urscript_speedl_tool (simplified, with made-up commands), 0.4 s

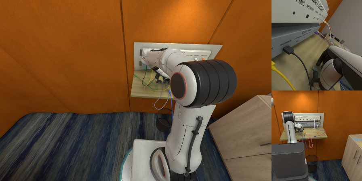R 234 529 567, 8 100 4, 100 -8 -1, 11, tips 25 43 156, 25 88 157, 9 62 105, -14 57 94, -31 55 84. Base. Camera 1418, 0 74 67, 100 0 0

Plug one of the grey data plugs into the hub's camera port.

speedl(in_tool([-0.073, -0.005, -0.019, 0.09, 0.00, 0.00]), a=5)
rq_move(248)
set_thumb([0.000, 0.004, -0.001])
set_index([0.000, 0.000, 0.000])
set_middle([0.000, 0.000, 0.000])
set_ring([0.000, 0.000, 0.000])
set_little([0.000, 0.000, 0.000])
set_base([0.000, 0.000, 0.000])
